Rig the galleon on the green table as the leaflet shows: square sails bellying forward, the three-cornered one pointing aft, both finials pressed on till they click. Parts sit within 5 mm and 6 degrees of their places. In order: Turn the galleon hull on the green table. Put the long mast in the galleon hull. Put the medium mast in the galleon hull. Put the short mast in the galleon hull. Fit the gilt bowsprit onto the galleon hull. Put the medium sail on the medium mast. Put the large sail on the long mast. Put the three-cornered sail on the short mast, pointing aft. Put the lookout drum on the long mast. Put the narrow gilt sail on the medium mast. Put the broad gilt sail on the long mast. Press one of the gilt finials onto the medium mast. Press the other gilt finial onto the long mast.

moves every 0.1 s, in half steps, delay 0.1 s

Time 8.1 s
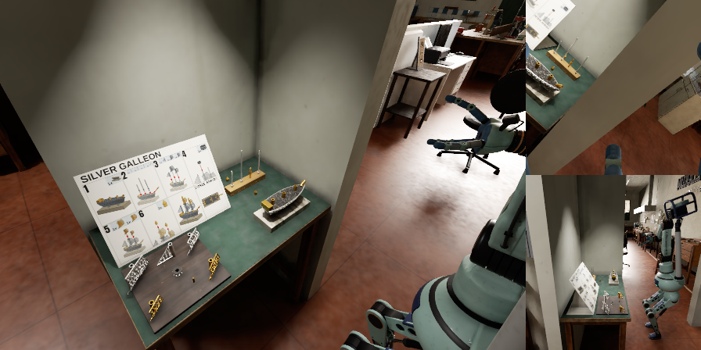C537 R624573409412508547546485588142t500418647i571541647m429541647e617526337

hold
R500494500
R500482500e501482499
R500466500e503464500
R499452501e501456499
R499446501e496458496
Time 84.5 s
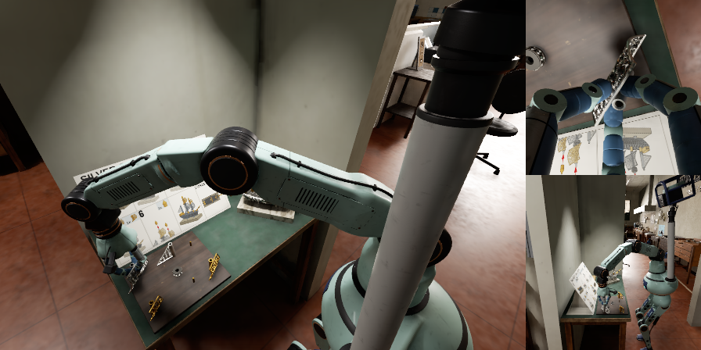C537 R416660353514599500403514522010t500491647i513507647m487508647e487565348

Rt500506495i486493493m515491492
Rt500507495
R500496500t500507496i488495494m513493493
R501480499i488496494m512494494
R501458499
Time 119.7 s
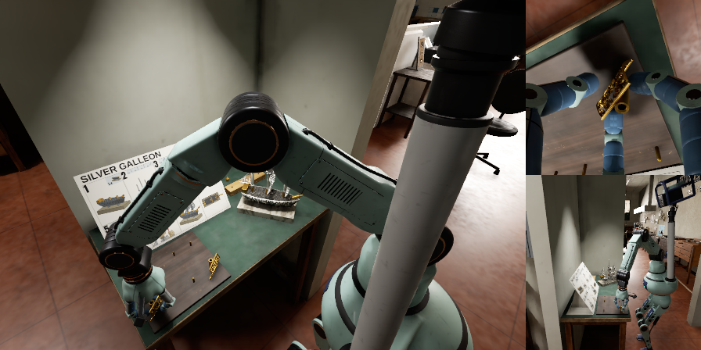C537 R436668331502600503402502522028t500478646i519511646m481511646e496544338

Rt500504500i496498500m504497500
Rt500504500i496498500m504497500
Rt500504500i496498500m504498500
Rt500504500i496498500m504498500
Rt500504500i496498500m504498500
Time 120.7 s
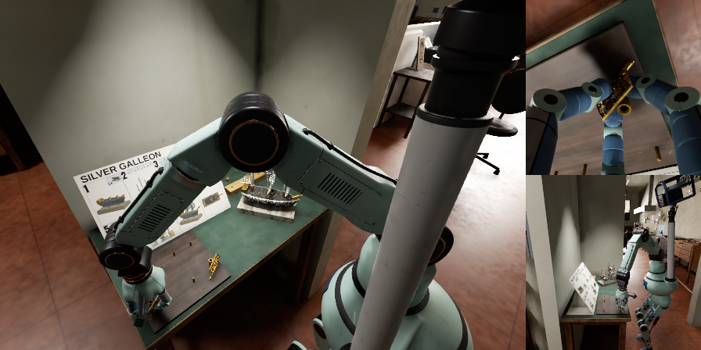C537 R436668331502600503402502522011t500490647i513507647m488507646e496544338

Rt500504497i492496496m508494496
Rt500507495i488494494m512492494
Rt500508495i488494494
R500488500i490495495
R501470499m510495495
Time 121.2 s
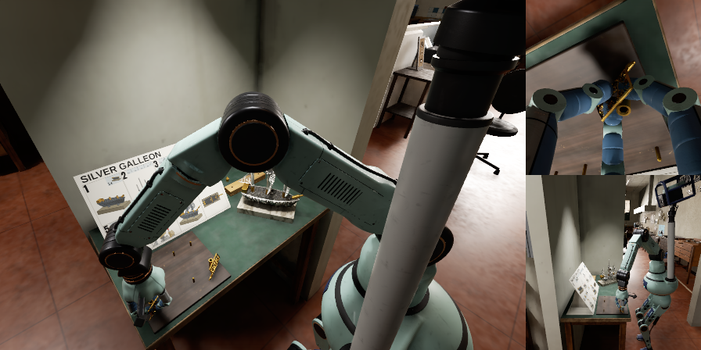C537 R436667331503600503402502522006t500491646i511506645m490505646e496544338

R503452500
R507440504
R517428514
R529420527
R540420543499500499500
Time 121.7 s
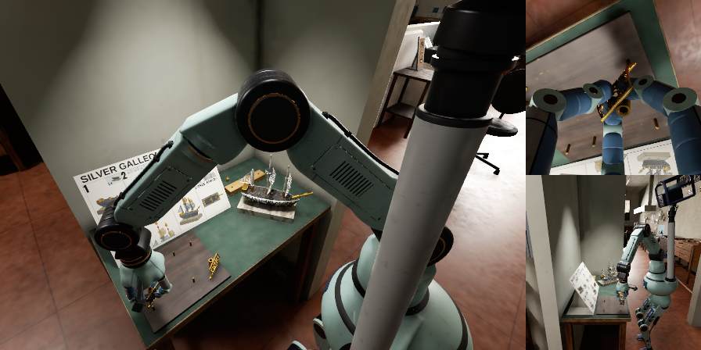C537 R439650334502600503402501522006t500491646i511506646m490505646e505532340

R549426554
R553434560
R556440563500502497500
R557446567
R558448570500500497500
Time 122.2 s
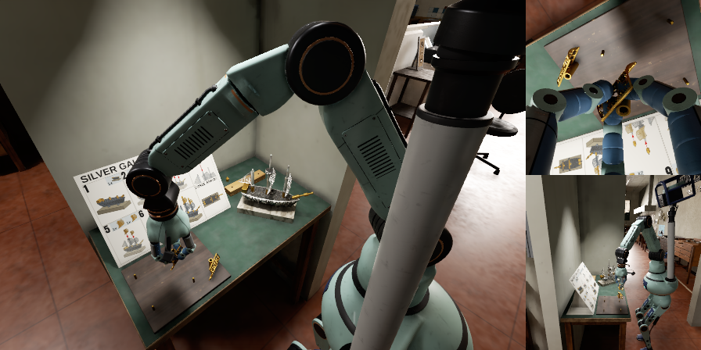C537 R453633348503600502403502523006t500491646i511506646m490505646e519520347

R559452572
R562456571500500497500
R563458573
R562460574500500497500
R563462576
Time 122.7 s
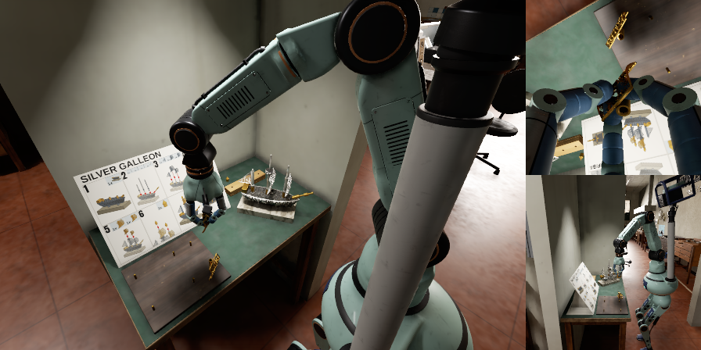C537 R469621367503600501403503522006t500491646i511506646m490505646e537511352

R562464577
R562468577500502497500
R562470577
R564472579500500497500
R566474578
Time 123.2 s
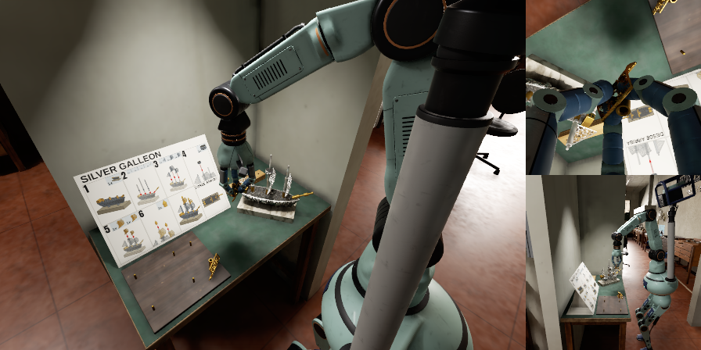C537 R487612388504600500403504523006t500491646i511506646m490505646e551506354

R564476579
R565478580
R564480581500500497500
R565484583
R565490583
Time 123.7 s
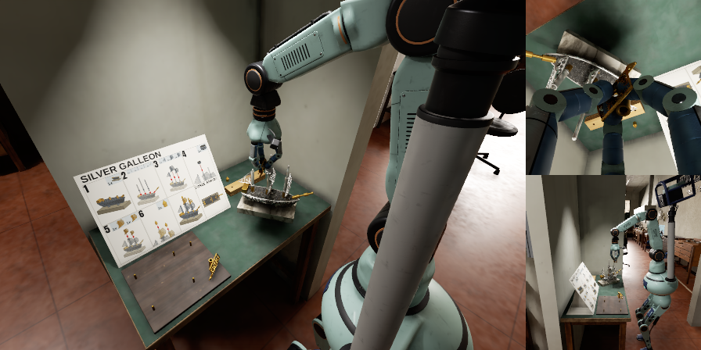C537 R505605408505600499403505523006t500491646i511506646m490505646e558504354

R566494581
R560504573500500497500
R552516565
R536526547
R518532525
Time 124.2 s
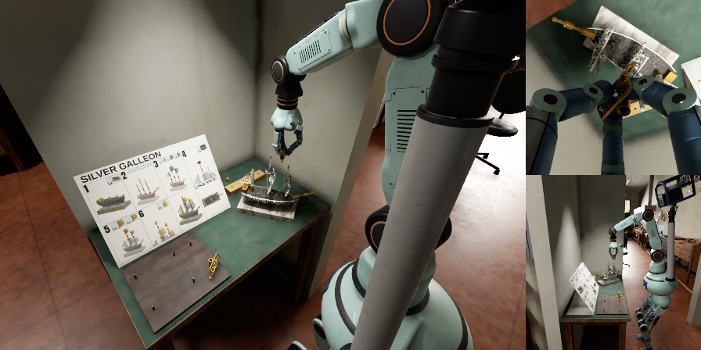C537 R522607427506600498403506523006t500491646i511506646m490505646e558506360

R505528510
hold
hold
hold
hold
R513504498501498499500
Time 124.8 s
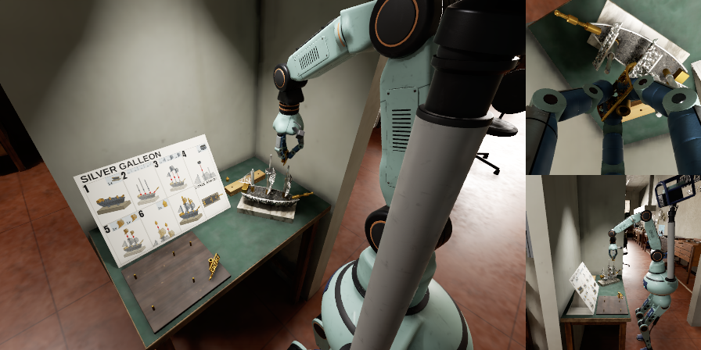C537 R523611429506600498403507523006t500491646i511506646m490505646e557507364

R525508496504494496500
R527510495504494496500
R521510495503494497500i492495495m509494494
R510510498
R503508500
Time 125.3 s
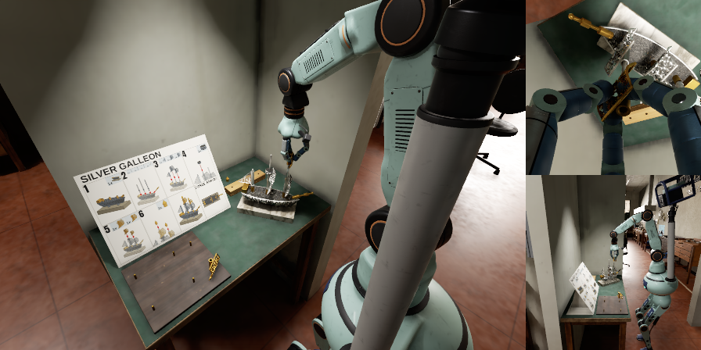C537 R529613428509600501402509518005t500491646i511506645m490505646e558506362

R499510501
R500510500
R500506500
hold
hold
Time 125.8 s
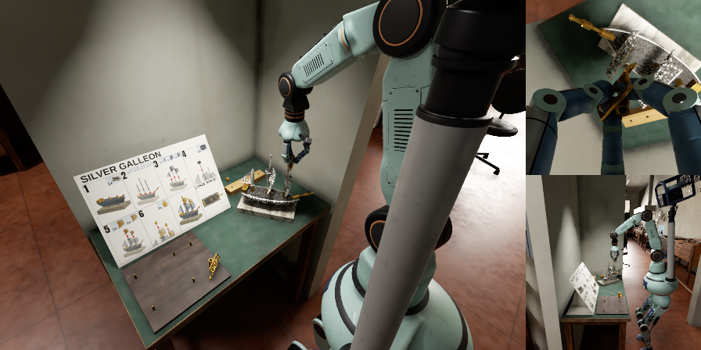C537 R529615428509600501402509518005t500491646i511506645m491504645e558506363

R497516500
R496532502497498500500
R497542503
R499546501499498499500
R500540500
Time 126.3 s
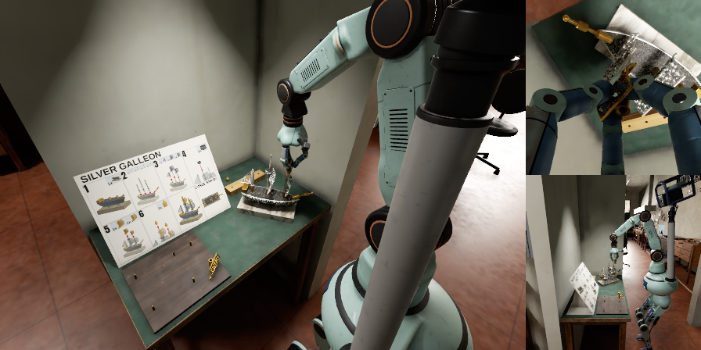C537 R528621429509600500402509517005t500491646i511506645m491504645e556508366

R500528500
R500514500
hold
hold
Rt500508496i492495496m509495495
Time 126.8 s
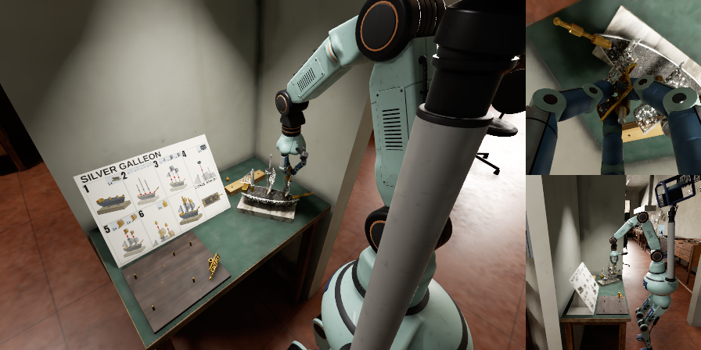C537 R528628429510600500402510517005t500491646i511506645m491504645e554510370

Rt500506497i494496497m507496496
Rt500502499i498499499m502499499
R499500501499502501500t500499500i501501500m499500500
R497500500500504503500t500497500i503502500m497501500
R497500500500506503500t500495500i504502500m496502500
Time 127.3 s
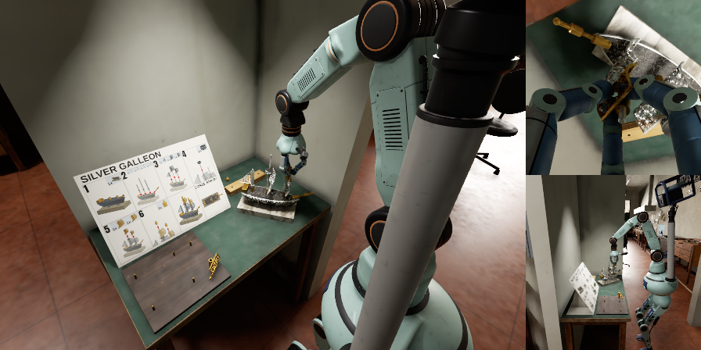C537 R528627429509600500402509517007t500490646i511506646m490505646e554510370

R494500500499506501500t500489500i508505500m492505500
R494500500499508501500i508505501m492506501
R494498500500506503500t500494501i503502501m495504501
R497494500500506503500m499502501
R500476500
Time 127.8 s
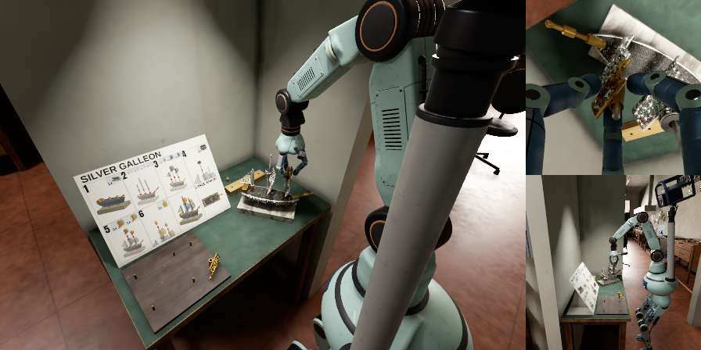C537 R526627429507600499403507523027t500479646i520511646m481510646e554510370

R500454500
R499442499
R496440493
R481448477
R464464453
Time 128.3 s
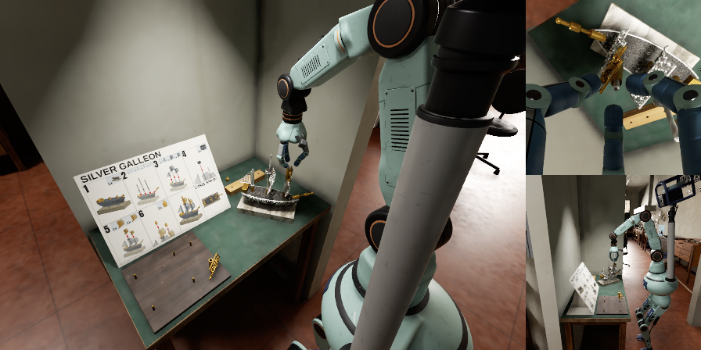C537 R526616428506600499403506525026t500479647i518510646m482511647e557507364

R448482432
R438498420499498501500
R432510415
R432518415500500503500
R433526416
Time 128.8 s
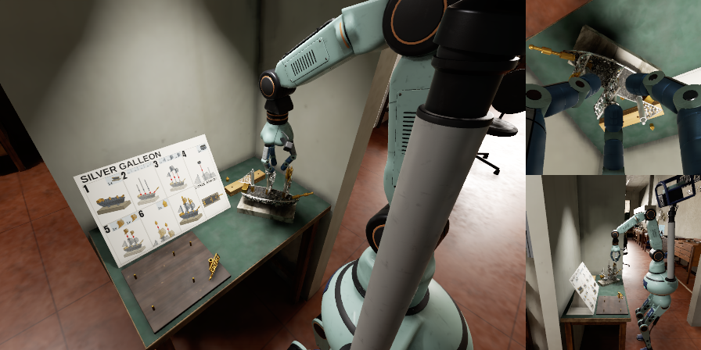C537 R512612411506600499403506524026t500479647i518510646m482511647e558505356

R436532416
R435536417497500503500
R435540420
R436546421499500504500
R438550423
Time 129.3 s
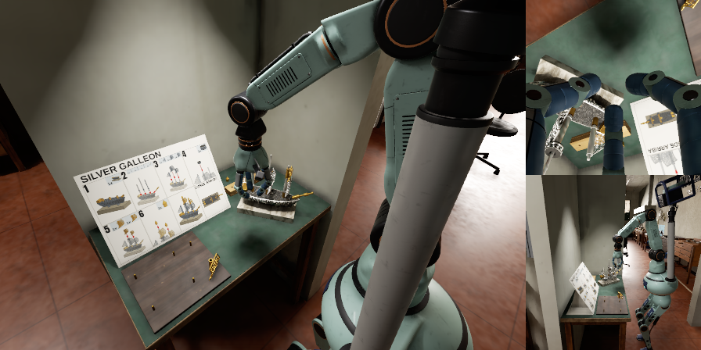C537 R492621387505600500403505524026t500479647i518510646m482511647e549507355

R439554424
R441560428
R444568434
R448576438499498504500
R459584450
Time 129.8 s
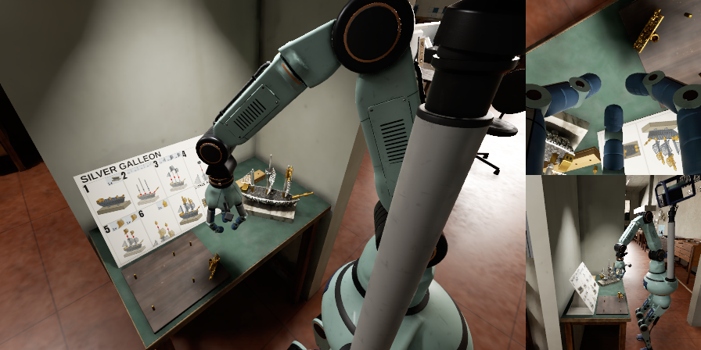C537 R476637368504600500403504524026t500479647i518510646m482511647e531514355

R466586463
R480572481
R493554493
R499530499
hold
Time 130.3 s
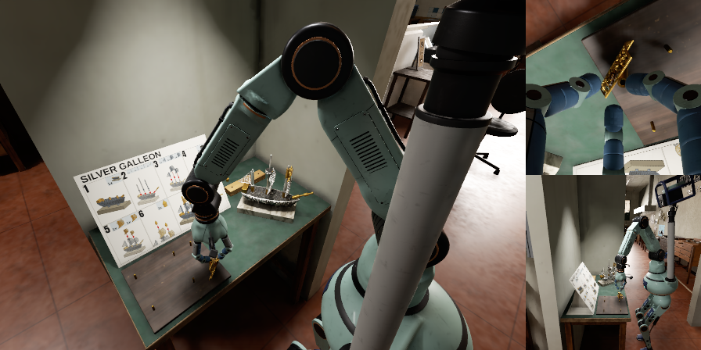C537 R470655361503600499403503523026t500479647i518510646m482511647e518522355

hold
hold
R497510503499498501500t500497500i503502500m497501500
R497522506499496501500
R497534506
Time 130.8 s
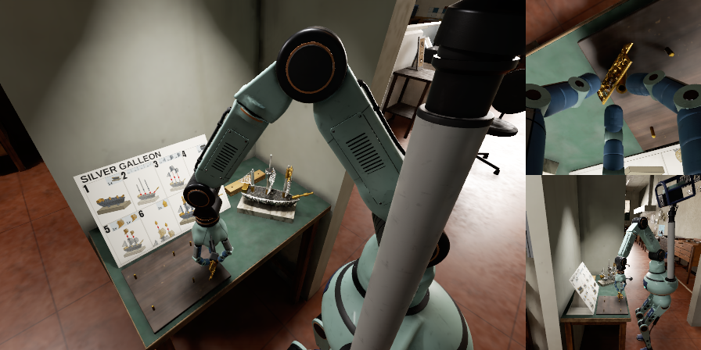C537 R469658361502600499402502522030t500477647i520511646m480511647e517524356

R496536502
R499532499
R499522499
R500512500
hold
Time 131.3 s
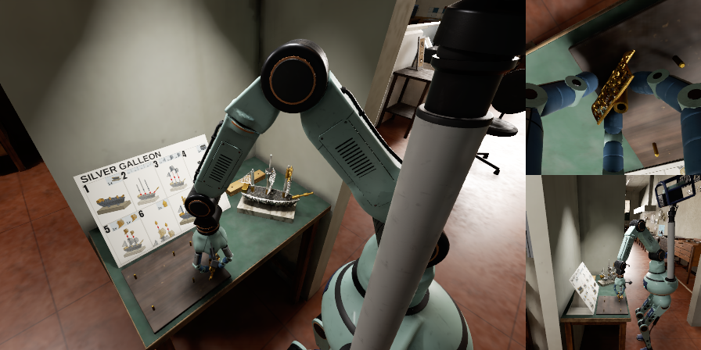C537 R469665361502600499402502522032t500476647i521512646m479512647e512528357

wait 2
Rt500506500i496498500m505498500
hold
Rt500506500i496498500m505497500
Rt500506500i496498500m505497500
Rt500506500i496498500m505497500
